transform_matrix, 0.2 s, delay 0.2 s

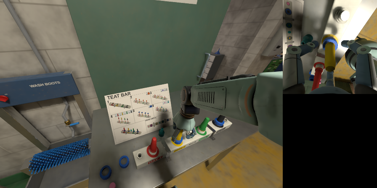R 272 -110 117, 0 -1 -100, -99 15 0, 69, tips 0 -42 146, 37 21 147, -37 22 146. Base. Camera 71 179 574, 77 -29 -56, -36 -93 0
matrix: -0.151 -0.988 -0.002 0.272 -0.988 0.151 -0.008 -0.110 0.008 0.001 -1.000 0.117; gripper: 0.069; thumb: 0.000 -0.042 0.146; index: 0.037 0.021 0.147; middle: -0.037 0.022 0.146
base: 0.000 0.000 0.000

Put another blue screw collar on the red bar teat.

matrix: 0.039 -0.999 -0.006 0.271 -0.999 -0.039 -0.006 -0.087 0.006 0.006 -1.000 0.197; thumb: 0.000 -0.043 0.146; index: 0.038 0.021 0.146
